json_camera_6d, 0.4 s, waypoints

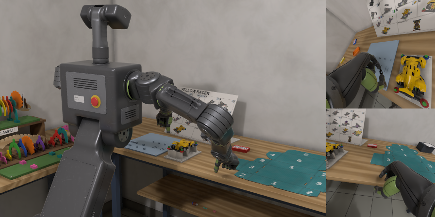R 245 254 1596, -22 72 66, 76 -30 58, 17, tips 15 24 124, 15 70 125, 7 44 74, -10 40 66, -21 39 60. L 22 123 1893, -1 97 23, 10 23 -97, 10, tips 18 -29 107, 18 -63 108, 6 -45 65, -10 -42 58, -21 -42 52. Base. Camera 664, 0 -97 -23
{"right": {"position": [0.245, 0.254, 1.596], "rotation": [-0.617, -0.624, 0.480, 0.756, -0.299, 0.582], "gripper": 0.017, "thumb": [0.015, 0.024, 0.124], "index": [0.015, 0.070, 0.125], "middle": [0.007, 0.044, 0.074], "ring": [-0.010, 0.040, 0.066], "little": [-0.021, 0.039, 0.060]}, "left": {"position": [0.022, 0.123, 1.893], "rotation": [0.995, -0.018, 0.098, 0.099, 0.230, -0.968], "gripper": 0.010, "thumb": [0.018, -0.029, 0.107], "index": [0.018, -0.063, 0.108], "middle": [0.006, -0.045, 0.065], "ring": [-0.010, -0.042, 0.058], "little": [-0.021, -0.042, 0.052]}, "base": [0.000, 0.000, 0.000]}

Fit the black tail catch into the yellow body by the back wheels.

{"right": {"position": [0.243, 0.253, 1.597], "rotation": [-0.618, -0.621, 0.481, 0.755, -0.300, 0.583], "gripper": 0.017, "thumb": [0.015, 0.024, 0.124], "index": [0.015, 0.070, 0.125], "middle": [0.006, 0.043, 0.073], "ring": [-0.010, 0.040, 0.066], "little": [-0.021, 0.039, 0.059]}, "left": {"position": [0.020, 0.122, 1.895], "rotation": [0.995, -0.019, 0.099, 0.101, 0.229, -0.968], "gripper": 0.000, "thumb": [0.018, -0.033, 0.105], "index": [0.019, -0.058, 0.106], "middle": [0.006, -0.044, 0.065], "ring": [-0.011, -0.042, 0.057], "little": [-0.021, -0.042, 0.052]}, "base": [-0.071, -0.034, -0.070]}
